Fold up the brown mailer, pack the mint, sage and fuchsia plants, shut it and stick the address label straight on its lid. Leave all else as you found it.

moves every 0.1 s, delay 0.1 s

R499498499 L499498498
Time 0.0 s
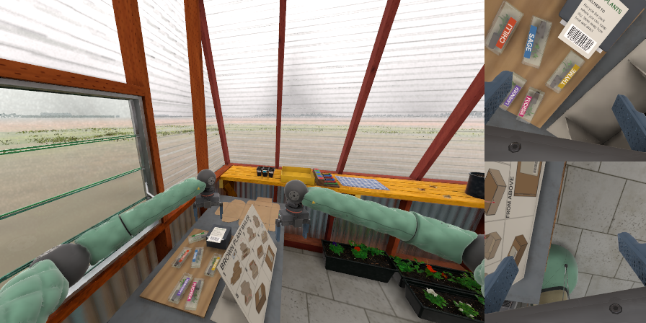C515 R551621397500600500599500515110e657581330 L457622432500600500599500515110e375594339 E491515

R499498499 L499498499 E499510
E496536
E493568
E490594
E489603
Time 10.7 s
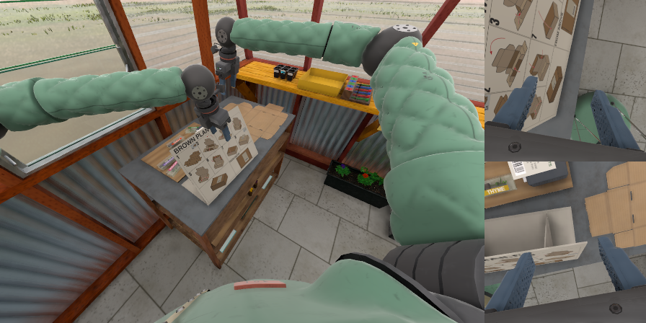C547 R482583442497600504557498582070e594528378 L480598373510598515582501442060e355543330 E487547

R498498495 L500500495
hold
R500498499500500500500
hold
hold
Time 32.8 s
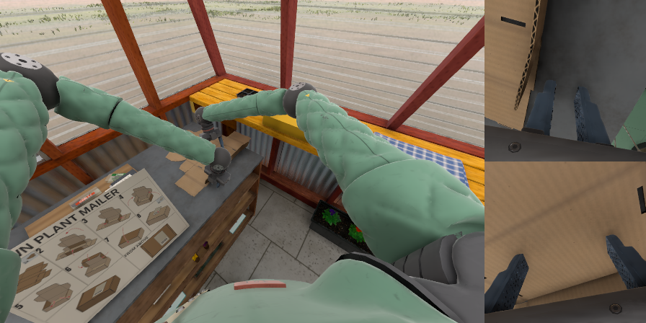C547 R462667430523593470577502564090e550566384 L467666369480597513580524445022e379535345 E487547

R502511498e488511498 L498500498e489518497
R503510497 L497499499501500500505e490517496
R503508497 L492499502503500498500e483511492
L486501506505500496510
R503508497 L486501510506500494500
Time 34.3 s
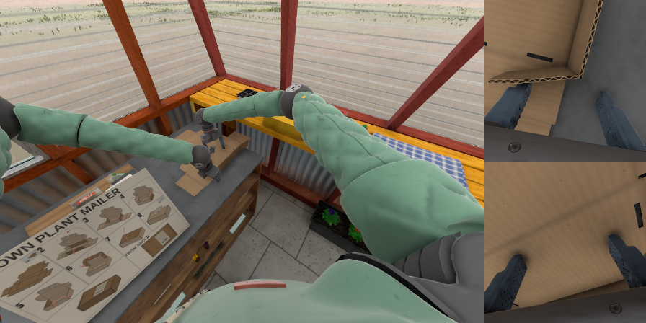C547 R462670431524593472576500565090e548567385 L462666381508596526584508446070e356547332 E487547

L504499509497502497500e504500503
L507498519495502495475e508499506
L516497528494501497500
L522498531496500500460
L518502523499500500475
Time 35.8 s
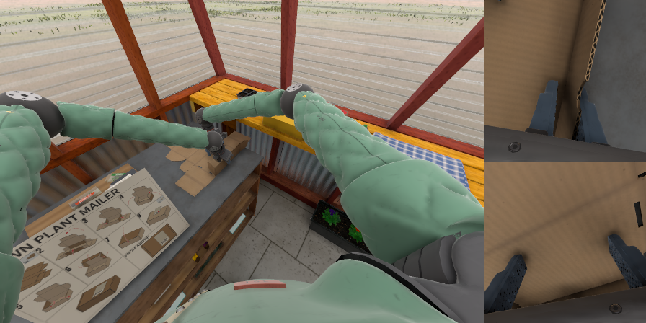C547 R462669430524593471576501565090e548566384 L479666408521593530583499444018e369553340 E487547

R514479502500486506460
R516483503499483507500
R516487504499483506460e510497500
R510492502500489503460
R503496501500496501460 L500500499
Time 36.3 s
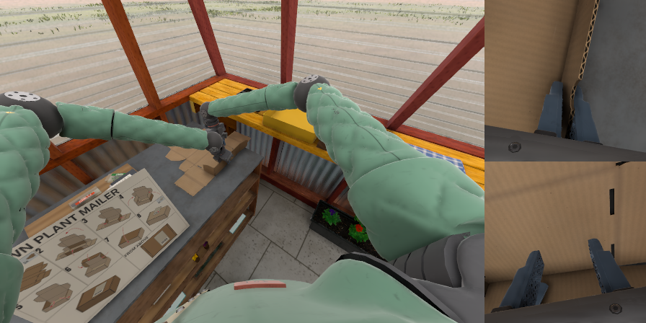C547 R469661432522595477556507582044e559560385 L479666407522593531583499444008e369553340 E487547

R500499499500500500467
R500499499500500500500
hold
hold
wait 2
R500499498 L500499498
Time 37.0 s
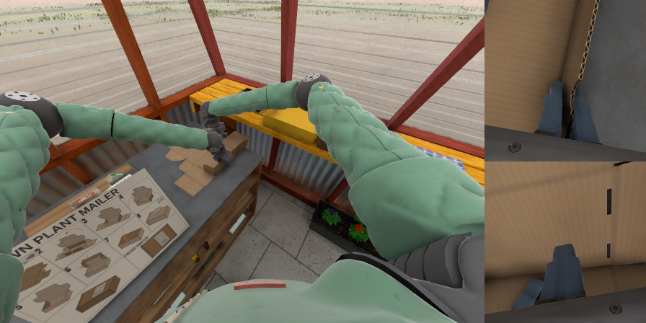C547 R470661432522595477555508583000e560559385 L479666407522593531583499444008e369553340 E487547

L499499498
hold
hold
hold
R503495499500501502500 L498498498499501500495
R505491499500501503500 L496498497e500500502
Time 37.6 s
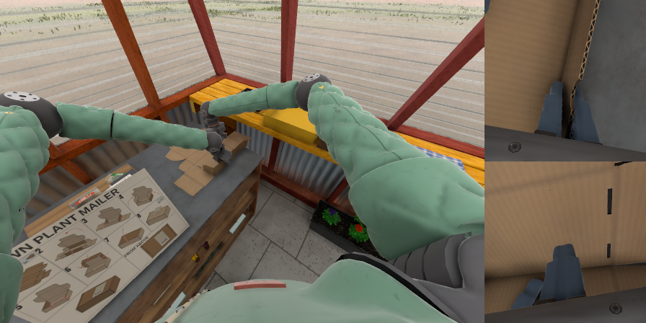C547 R470661432522595477555508583000e560559385 L479666407522593531583499444008e368553340 E487547

R507489500500501503500 L497499498500501500492
R506489498500501504500 L500499498501502500500
R509489496500506504500 L499497495500506500500
R511488494501511503500 L496496492500510500500
R511488491501513503500 L495497490500513500500
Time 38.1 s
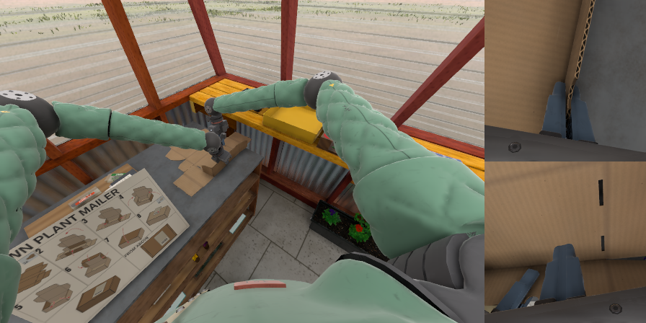C547 R473656431514596476558511580000e568557384 L478666406523593529580499440002e367552339 E487547

R511489489500514504500 L494498488500514500500
R512490488500515504500e520502498 L493498488500514500500e494498498
R511490487501516503500e520499497 L491499489499515500500e494498497
R509490485501516503500e520500496 L490499488499516500500e492500494
R509492483501516503500e522501495 L488499488500516500500e493502495
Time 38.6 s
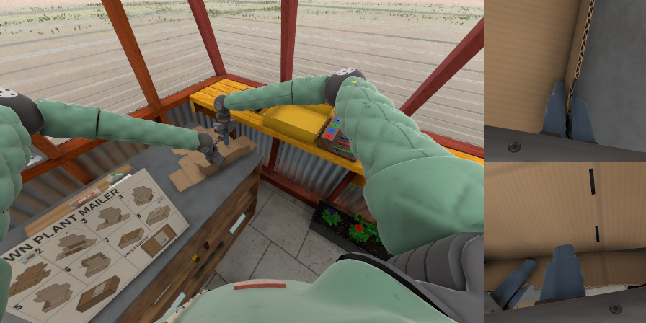C547 R479651426502597476577514562000e583554382 L474665401530593522562499421003e362549336 E487547

R510494481501516503500e521501495 L487499487500515500500
R510495479502516503500e523503494 L486499487500515500500
R509497476502516503500 L485499487500516500500
R508498475502516503500 L484499488499516500500
R507497474502516503500e518500494 L482498488499516500500
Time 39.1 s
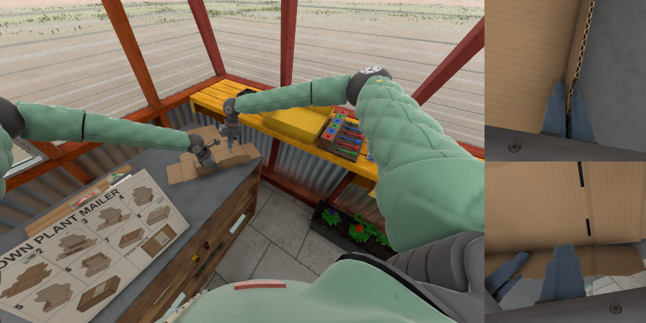C547 R484649414488597481592518534000e602552377 L465665394536593512533499406003e353548330 E487547

R506499471502516502500e516498495 L480500487500515500500
R503499467502516502500e514500495 L480499487500515500500
R500499464502515502500e510502496 L480499488500514500500
R495499459504514502500e505498498 L480498488500514500500
R490499454506514501500 L479499487500513500500
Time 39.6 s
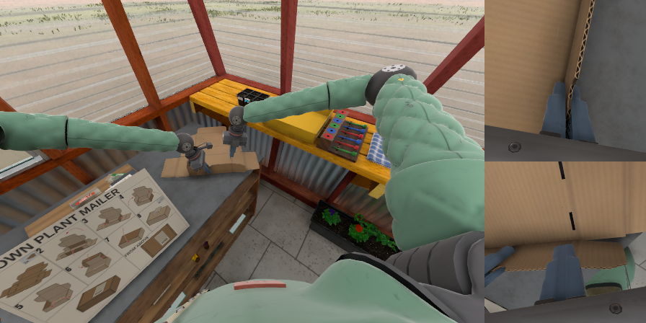C547 R486649400481597489597520509000e611550374 L456666389538593502508499400003e346551324 E487547

R484499449507514500500 L478499487500512500500
R480500447507514499500 L478499488500512500500
R477500446507513499500e470504512 L478499489500511500500e491505491
R474501448507513499500e460507514 L479499489500510500500
R468510456508512499500e447516517 L479499488499510500500
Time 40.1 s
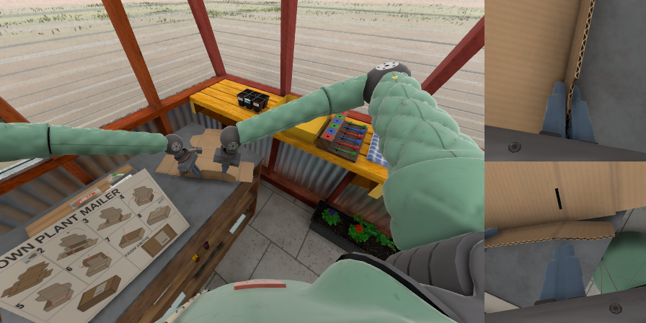C547 R477649373480598507597521487000e605548377 L444666383537593493484499401003e338553316 E487547

R465520467508511499500e443526515 L480499488499509501500e498507497
R477524476508510503500e464532508 L481499489500508500500
R494522483507509508500e495534500 L481499489500507500500
R509513497506508513500e525531492 L483498489500507501500
R514504512505507515500e540523488 L487498490500506501500
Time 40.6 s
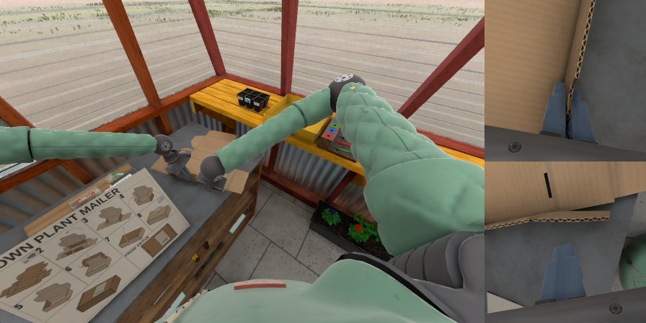C547 R465659356478594526591530470000e590563381 L433666377535593486467499406003e333552308 E487547

R508500530505504515500e538514488 L492498494
R495499542505501512500e524509492
R476499538503500507500e494506501
R461499526e469505508
R459498507501500501500e461504510 L499500498500501500500
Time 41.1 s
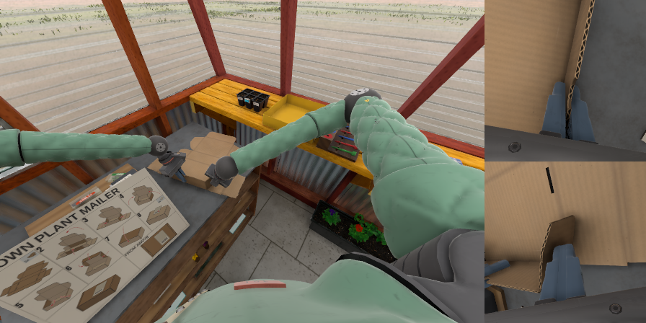C547 R460660373461585534581550468000e593568380 L428665376535593485463499407003e330552306 E487547

R468498493e466507507 L500499498
R482498491e479506504
R495497495
hold
hold
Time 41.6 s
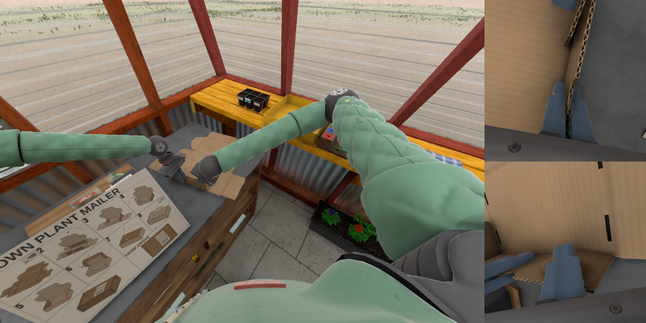C547 R449660372461585535581550469000e586569381 L429666375535593485462499408003e331552306 E487547

R492495506495499495500
R483491515490498490540
R487489527489498490540
R498491537490499492540e487478503 L501500499
R508492543491499494529e497483501 Le503508505
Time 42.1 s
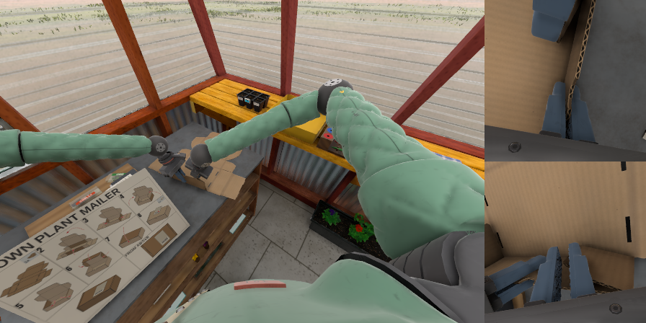C547 R444657379469592524586538466021e578561384 L429666375535593485462499408003e331553306 E487547

R512491546492498494500e498488501 L502499499
R511494545492498494500e495496501 L501500499
R506492544492499495500
R497497538493499494500 L500500499
R488497535495499493500
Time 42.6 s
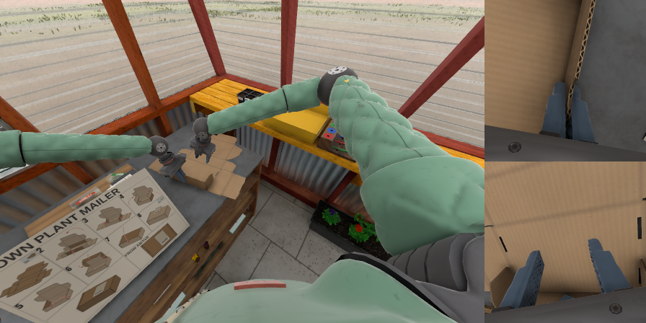C547 R448654403479598508590522463050e577554384 L429666375535593485462499407003e330553306 E487547

R476499528497500492500e452506503 L500500499
R468500525497500491500e438508502
R461501522498500491500e431512499
R460502521498500491500e428515495 L501501499
R458501521498500491500e424515490
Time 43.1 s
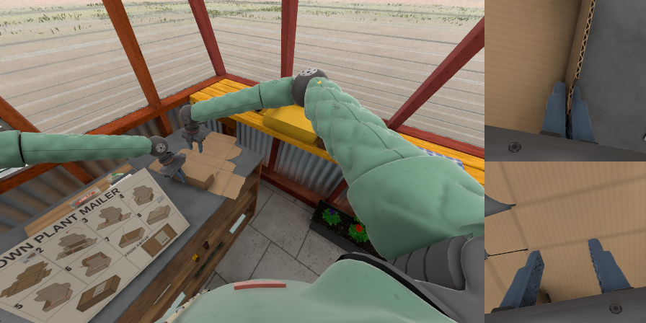C547 R435654419494600499593505462050e553556385 L429666375535593485462499407003e331553306 E487547

R458501521499500491500
R458501520499500491500
R461501518499500492500
R476499511500500495500
R494499503
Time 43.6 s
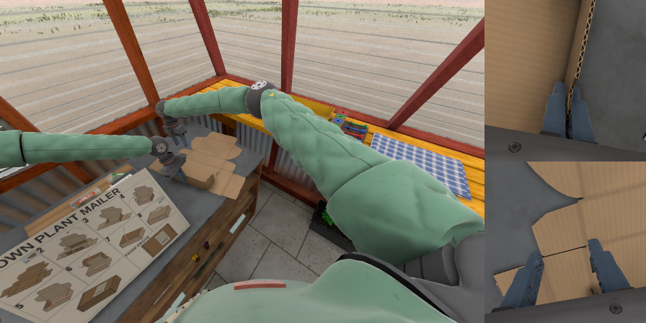C547 R410656432512599494592487463050e511564376 L430666375534593485462499407003e332553307 E487547

L502502499
hold
hold
hold
R498517499499500496500 L501493498
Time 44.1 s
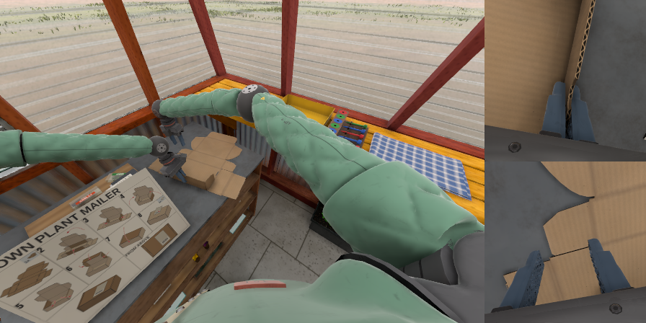C547 R410656432512599495592487463050e511564377 L430666375534593485462499407003e331553306 E487547

R498533500497500493500 L501485498
R499531497e460534477 L501483500
R505518497e481518487 L501487500
R512506496501499500500e495510496 L503492499
R514498494
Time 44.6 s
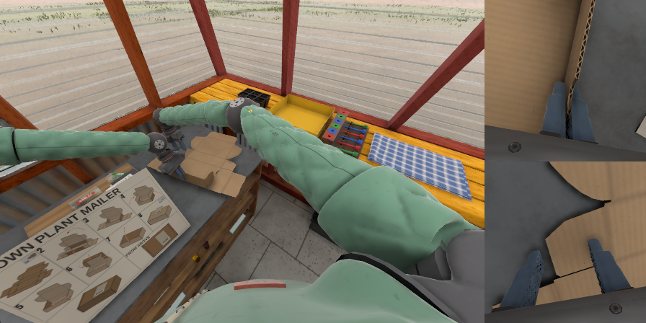C547 R411669432519598492591479463050e504572371 L430661375535593485462499407003e332551305 E487547

R510490496
R506484496
R508478494500500503500 L499503501
R514475492501500505500 L499508501
R522479491503500507500e535487514 L500510501
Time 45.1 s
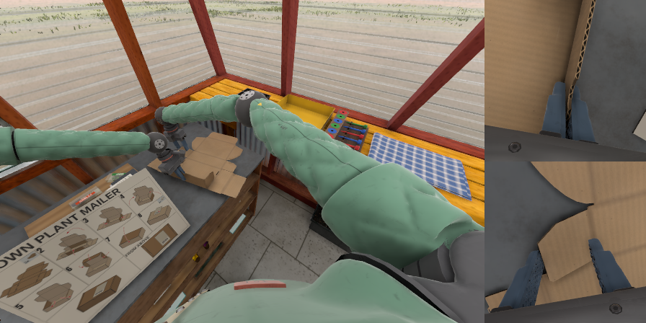C547 R416662430516599494591483463050e517565378 L430662375535592484462499408003e331552305 E487547

R528485488503500507500e540487513 L501510500e506509506
R535494486501500505500 L500508501
R537501485 L500506501
R536510485
R532516486e522508502
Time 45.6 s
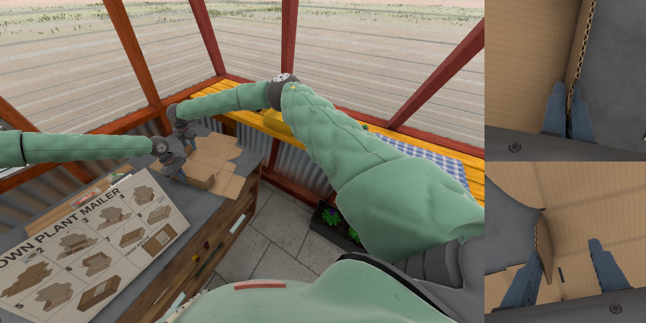C547 R429657424507600498593493463050e538558384 L430666375534593485462499408003e331553306 E487547

R526519489
R519518492
R510513495
R504506499
hold
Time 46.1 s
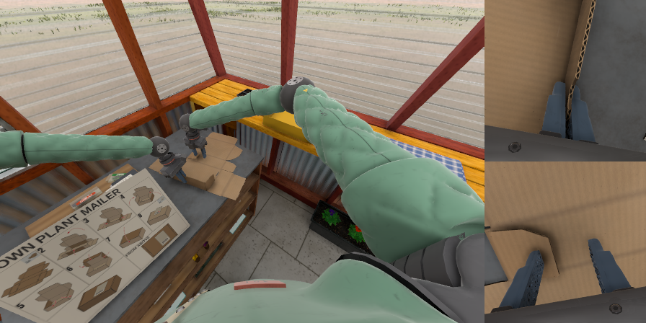C547 R440667419507600497593492463050e548562385 L429667375534593485462499408003e331554307 E487547

R500497500
R494485502
R488474505
R484469506e478491499
R483470505
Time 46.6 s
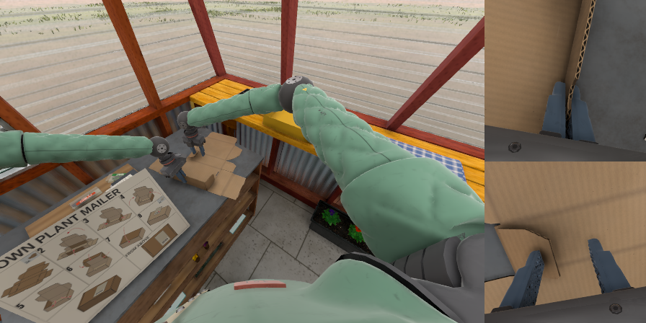C547 R438662421508600497592492463050e546560385 L429667375534593485462499407003e331553307 E487547

R487475504
R492481504
R497490501
hold
hold
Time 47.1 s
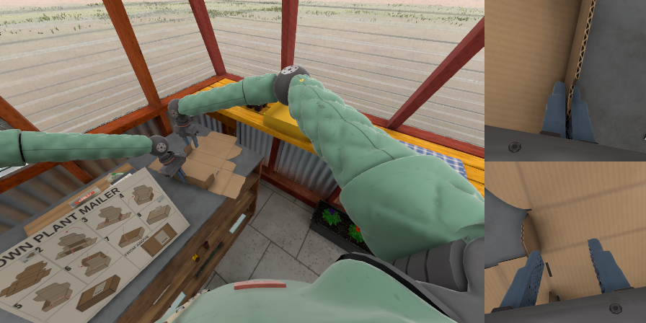C547 R432650423508600497592492463050e541553385 L429666375534593486462499407003e331553306 E487547

hold
hold
hold
R518500492501500502500
R536502485502500504500
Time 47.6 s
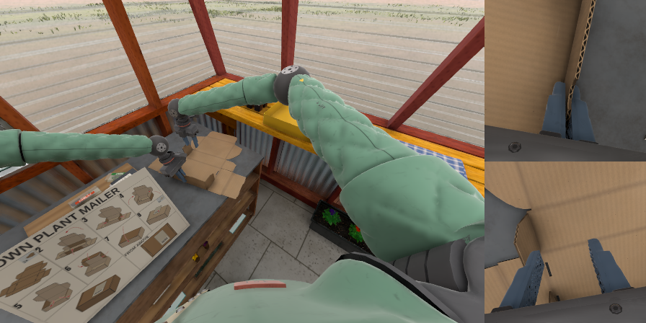C547 R432650423507600497593492463050e545553385 L430666375534593486462499407003e331552307 E487547

R545502483502500505500e548500503
R544502483502500505500e544499501
R542502483501500504500e543502499
R542503482501500504500e545503497
R541503483502500505500e544503496
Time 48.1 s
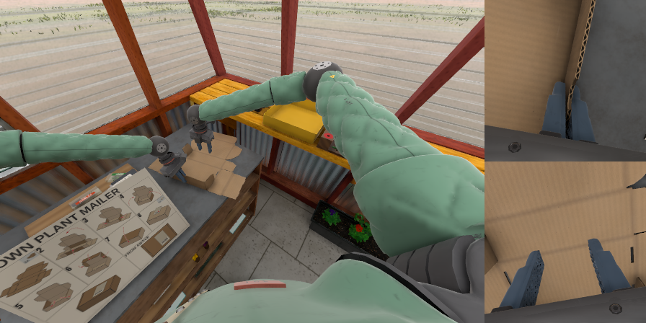C547 R452653415500600501593501463050e567551385 L429666375533593486462499407003e331553306 E487547

R542503483502500505500e544504494
R543504483501500504500e544506492
R543502483501500504500e545505490
R543503483501500505500e545505488
R539503483501500504500
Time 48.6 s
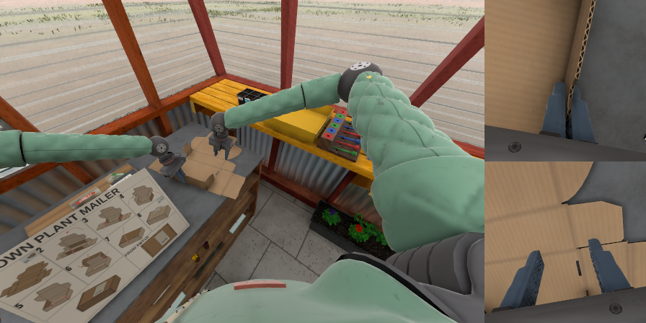C547 R477655405490599504592511463050e599550379 L429666375533593486462499407003e330553306 E487547

R524501489501500502500
R508500496
R500499499500500500500
R500499500
R501501500500500501500 L501500498
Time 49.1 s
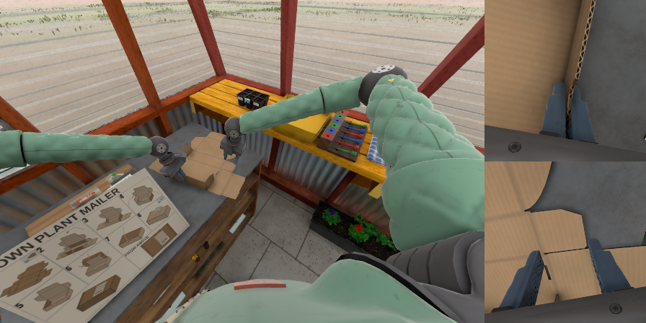C547 R485656401487599506592514463050e606551377 L429667376533593486462499407003e330553307 E487547

R503517501501501504500 L501492498
R504532502502501506500 L501484498
R502530501e498523500 L501483499
R497520501501500502500e491513503 L501487499
R491508502 L501493498
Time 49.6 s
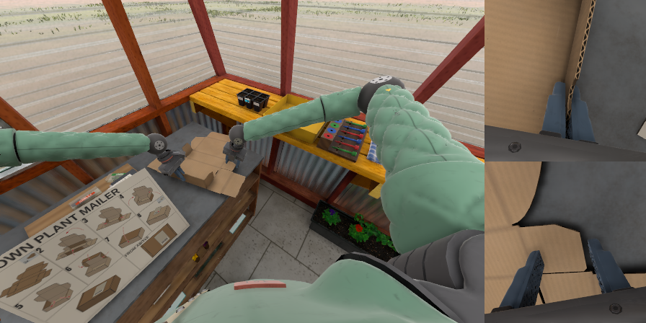C547 R485668402481598507591520463050e607559375 L429661375534593485462499407003e329551304 E487547

R490500502
R492490502
R494482501 L502499499
R491476501499500498500 L503503499
R485474503498500495500e475488509 L503508499
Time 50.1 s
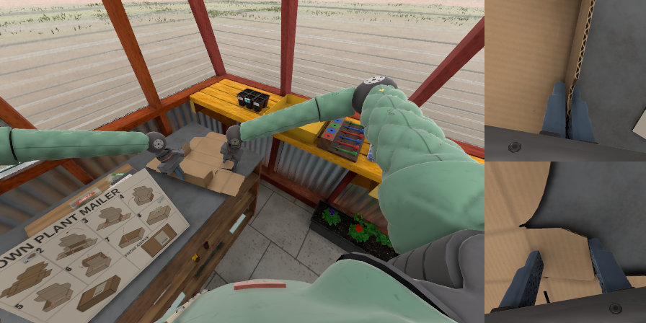C547 R482666404481598508591520463051e605558376 L428661375534593485463498407003e329551304 E487547

R477477507497500493500e463489512 L502511500
R472484510497500493500e455493513 L502511500
R467493511498500496500 L502509499e506509508
R465501513499501498500 L502506499e505509506
R467508513 L502501499
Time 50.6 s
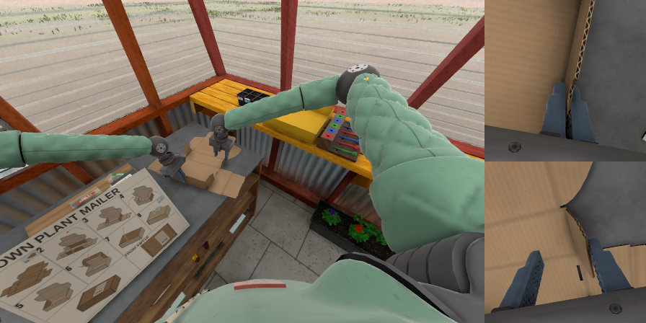C547 R468658409492600503592509462050e584552383 L429667375534593486463499407003e331553306 E487547

R469515512
R476519508
R483517506
R492511503
R498506501
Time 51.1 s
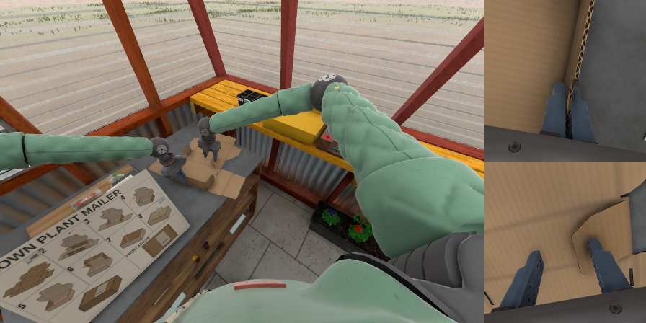C547 R455668415493600503592508462050e571561385 L429668375534593486463499407003e331555306 E487547

hold
R502498499
R508486497
R514474494
R518469492e517486499
